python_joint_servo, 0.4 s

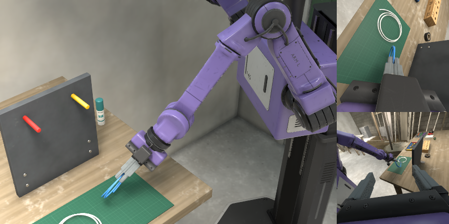R joints 150 98 77 127 122 72 -38, 364 -220 1226, 42 86 -29, 89 -45 -4, 94. L joints 156 -14 1 119 -22 9 83, 581 215 925, 70 4 -72, 58 -61 53, 4. Torso joints 659. Base. Camera 698 1170 1861, -19 -77 -61, -97 24 0
right.servo_j([2.619, 1.709, 1.339, 2.222, 2.135, 1.255, -0.660])
right.gripper.move(0.094)
left.servo_j([2.731, -0.240, 0.010, 2.082, -0.381, 0.150, 1.441])
left.gripper.move(0.004)
torso.move(0.659)
base.move(0.000, 0.000, 0.000)

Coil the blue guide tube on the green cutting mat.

left.servo_j([2.647, -0.286, -0.040, 2.154, -0.392, 0.334, 1.385])
left.gripper.move(0.000)
